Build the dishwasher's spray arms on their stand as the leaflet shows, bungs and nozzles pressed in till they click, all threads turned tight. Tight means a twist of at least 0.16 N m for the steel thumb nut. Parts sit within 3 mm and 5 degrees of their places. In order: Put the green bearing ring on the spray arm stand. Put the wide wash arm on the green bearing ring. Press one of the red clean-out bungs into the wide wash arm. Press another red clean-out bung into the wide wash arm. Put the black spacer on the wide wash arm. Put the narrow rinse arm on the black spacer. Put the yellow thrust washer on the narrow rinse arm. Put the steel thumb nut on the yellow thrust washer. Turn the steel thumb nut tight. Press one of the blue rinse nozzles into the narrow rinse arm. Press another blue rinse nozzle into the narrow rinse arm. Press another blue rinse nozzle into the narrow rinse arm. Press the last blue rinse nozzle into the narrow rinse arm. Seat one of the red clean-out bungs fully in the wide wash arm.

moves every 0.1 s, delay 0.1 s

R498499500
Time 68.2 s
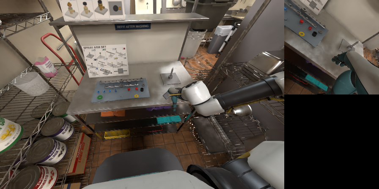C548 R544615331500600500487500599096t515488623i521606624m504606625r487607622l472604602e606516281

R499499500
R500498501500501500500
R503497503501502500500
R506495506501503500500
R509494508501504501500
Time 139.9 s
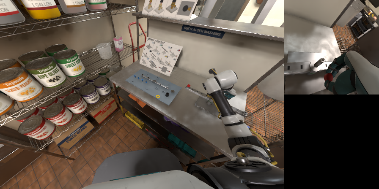C548 R632626348500600500598500520014t515531624i524560626m506559625r490543556l478542551e603605266

R544494474500519500500
R543494474499519500500
R543495474499520500500
R544495474500520500500
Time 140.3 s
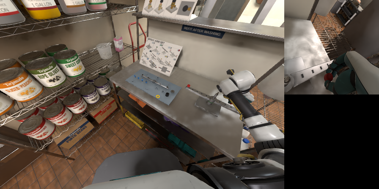C548 R650624337500600500600500492014t515531624i524560626m506559625r490543556l478542551e615591259

R543495474500519499500
R543496473500519499500
R536503477500516500500
R524514485500511500500
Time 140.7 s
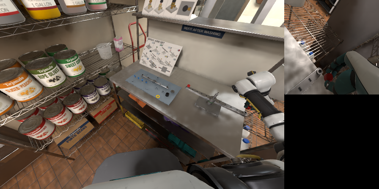C548 R671624326500600500593500463014t515531624i524560626m506559625r490543556l478542551e621581257

R510517492
R501510497499502499500
hold
hold
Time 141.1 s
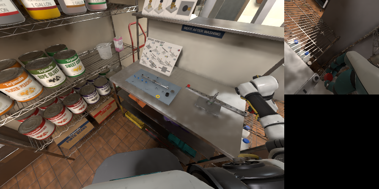C548 R674629324500600500591500458014t515531624i524560626m506559625r490543556l478542551e618585259

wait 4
R498498499
Rt501517495
hold
hold
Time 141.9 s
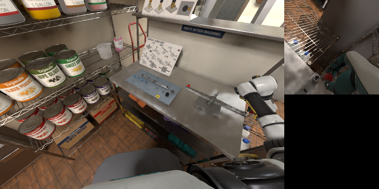C548 R673629324500600499591500458014t515531624i524560626m506559625r490543556l478542551e618586259

R501502502500500499500
R503506506
R503508509500499499500
R502507509499499498500
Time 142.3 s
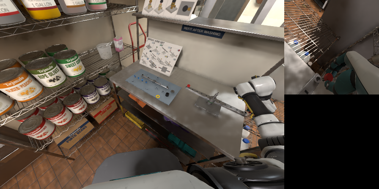C548 R675631326501600499591499458014t514530624i524560626m506559625r490543556l478542551e614590264

R501507506
R499506502
R499505499
R499504498
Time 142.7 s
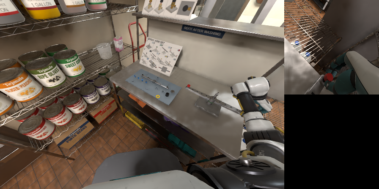C548 R676634328502600498591497459014t514530624i524560626m506559625r490543556l478542551e611593268

R498503498
R498503498
R498503499
R498503500
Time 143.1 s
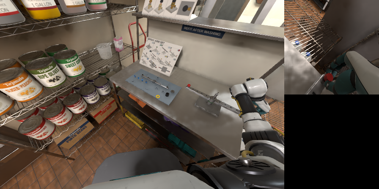C548 R676636328502600499591497459014t514530624i524560626m506559625r490543556l478542551e610594268

R497501500
R497500500
hold
R498499500
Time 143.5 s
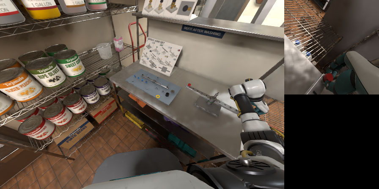C548 R675638328502600499591497459014t514530624i524559626m506558625r490543556l478542551e610595268

R497499500
hold
R498500499502500502500
R500500498504500504500
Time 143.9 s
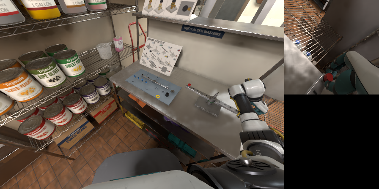C548 R675638329502600499591497459014t514530624i524559626m506559625r490543556l478542551e610595268

R500501498504500505500
R499502498503500504500
R498503499502500503500
R498504500
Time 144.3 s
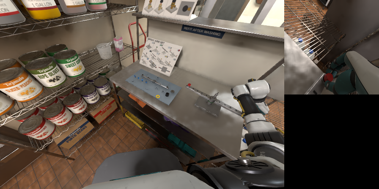C548 R675638329497600504591505459014t514530624i524559626m506559625r490543556l478542551e612592266

R497506500501500501500
R497507500
R497509500
R496510500
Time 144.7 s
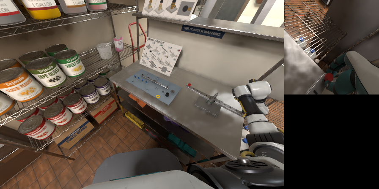C548 R676639329496600505591506459013t514531624i524559625m506559625r490543556l478542551e612592266

R496510500t503517495
R497510500
hold
hold
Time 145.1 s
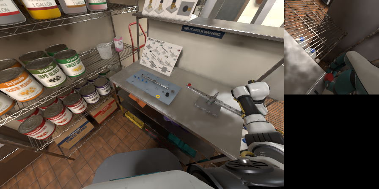C548 R676641329496600505591506459013t514530624i524559625m506559624r490543556l478542551e612593267

R497502500498500499500
R497498500497500497500
R498494501497500497500
R498490501497500497500
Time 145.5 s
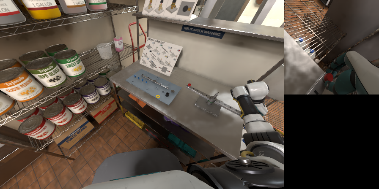C548 R676640329498600503591503459014t514530624i524559625m506559625r490543556l478542551e611594267

R498488501
R497488500
hold
R498495499500499500500
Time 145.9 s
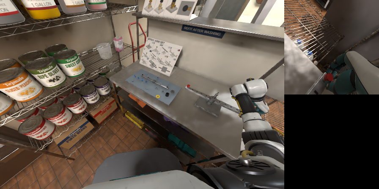C548 R675637329500600501591500459014t514530624i524559625m506559625r490543556l478542551e610593268

hold
Rt504518495i498489496m499494498
hold
hold
R499499499t503513496i499491497m500495498
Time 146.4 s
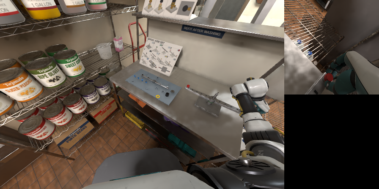C548 R675636329500600500592500460014t514530625i524559626m505559625r490543556l478542551e610593268

R499501499t501504499i500497499m500498499
R499502499t500499500i500501500m500501500
R498502499t500497500i499504500m500504500
Rt500495500i500505500m500505500
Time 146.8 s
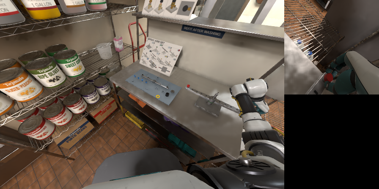C548 R675637329500600500592500460017t514529625i524561626m505560625r490543556l478542551e610594268

Rt501491500i500511500m500512500r500500503l500499501
Rt501495500i500508500m501509500r500499504l501498505
Rr500498507l500499504
Rt500501500r500499504l500499503
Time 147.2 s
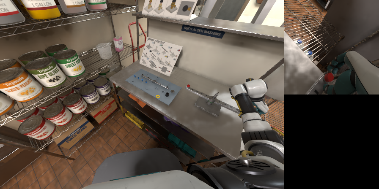C548 R675638329500600501592500460034t515521625i524571626m506571625r490542559l479540554e610594268

R498491499t500497500i500504500m500504500r500501503l500500502
R498477499r500500502
R490467501500497500500r500499503l501500502
R474465504500492500500
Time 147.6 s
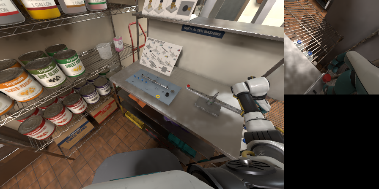C548 R674631330500600501592500461041t515519625i524575626m506575625r490541565l478540557e612591266

R458475507500487500500l500500502
R448491509500483500500
R443504510500481501500
R442509511500481501500l501499501
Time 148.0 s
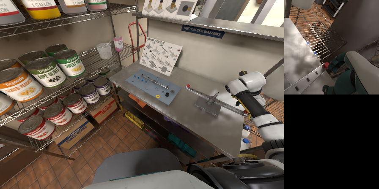C548 R655626333501600501598499482041t515519625i524575626m506575625r490540566l478540559e618587257

R443509512500481501500
R443509513500481501500
R443508513500481501500
R443508514500482500500
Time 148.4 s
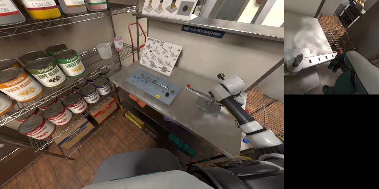C548 R634630338500600501600500506041t515519625i524575626m506575625r490540566l479539560e614595255

R444509516500481500500
R445510519500481500500
R448509521500481500500
R449509523500481500500
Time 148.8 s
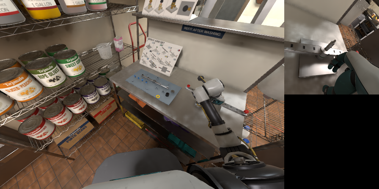C548 R612634344500600500595500532041t515519625i524575626m506575625r490540566l479539560e597614260

R452509526500480500500
R453510528500480500500
R455509530500480500500
R456509531500480500500
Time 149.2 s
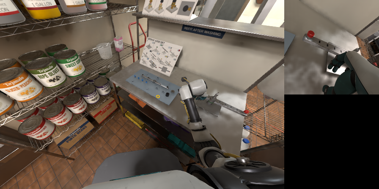C548 R591639357500600500580500560041t515519625i524575626m506575625r490540566l479539560e570625269

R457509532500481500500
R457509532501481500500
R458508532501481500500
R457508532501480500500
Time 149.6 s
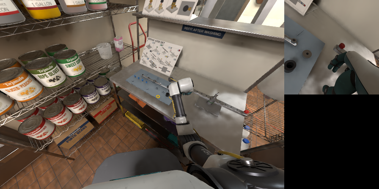C548 R575642368500600500563500578041t515519625i524575626m506575625r490540566l479539560e558625275

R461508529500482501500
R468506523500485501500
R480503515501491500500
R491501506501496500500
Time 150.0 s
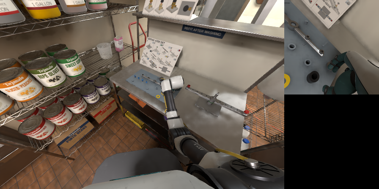C549 R560646380500600499542501591041t515519625i524575626m506575625r490540566l479539560e546622282

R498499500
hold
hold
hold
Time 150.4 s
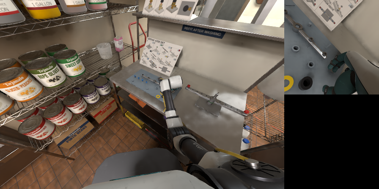C548 R560646381500600500541500591041t515519625i524575626m506575625r490540566l479539560e546622282

hold
R494498497500496500500
R489498495500492500500
R484498493500487500500
R481498492500485500500
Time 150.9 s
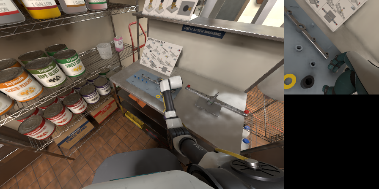C549 R558646380500600500536500593041t515519625i524575626m506575625r490540566l479539560e545622281

R482499493500486500500
R486499495501489500500
R493498497
R497498498500498500500
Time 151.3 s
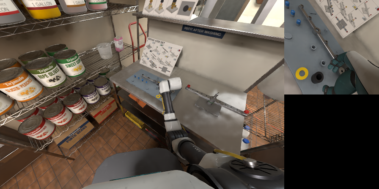C548 R551646378500600500518500598041t515519625i524575626m506575625r490540566l479539560e544624279

hold
hold
R492508500
R487517501
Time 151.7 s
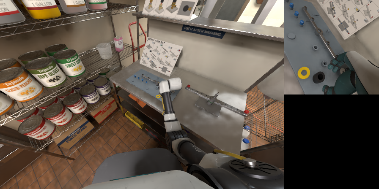C548 R551646378500600500516500599041t515519625i524575626m506575625r490540566l479539560e544624279

R488520500
R495515500500500500500
R498509499
hold
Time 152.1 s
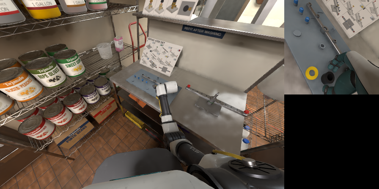C548 R547654378500600500516500599041t515519625i524575626m506575625r490540566l479539560e541625277

hold
hold
Rt500506500i500494500m500495500
hold
Rt500506500i500494500m500495500
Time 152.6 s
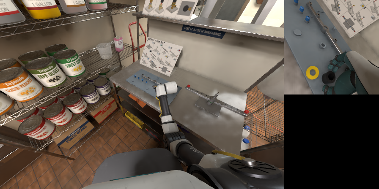C548 R547655378500600500516500599039t515520625i524573626m506574625r490540566l479539560e541625277

Rt500505500i500494500m500495500
Rt500505500i500494500m500496500
Rt500505500i500494500m500495500
Rt500500499i499499499m500495500
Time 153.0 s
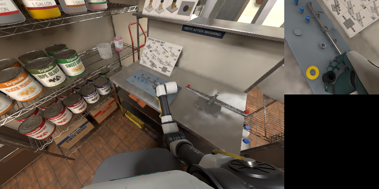C548 R547655378500600500516500599025t515526625i524566626m506567625r490540566l479539560e541625277

Rt500504499i499497499m500499500
Rt501509498i499495499m500499499r500500499l500501499
Rt501512498i499494499m500499499r500500497l500500497
R500497499m500497499
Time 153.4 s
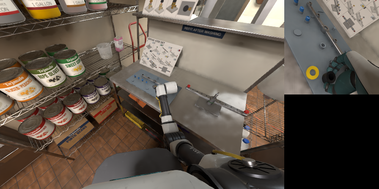C548 R547654378500600500516500599024t515526625i524565626m506566625r490540566l479539559e541625277

R499492499r500500497l501500497
R501485498500501500500i499493498r500500497
R511483496500504500500m500496498r500500497l501501498
R524483493500508500500r500500497l500500498
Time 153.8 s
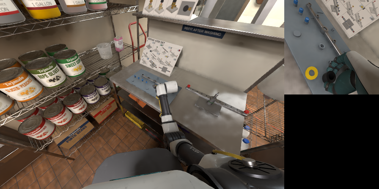C548 R547652378500600500517500599023t515527625i524565626m506566625r490540562l479539556e541625277

R537481489500512500500r500500497l500500498
R546478487500515500500t501511497l500500498
R550476486500516500500r500501498l500501498
R550476486500516500500
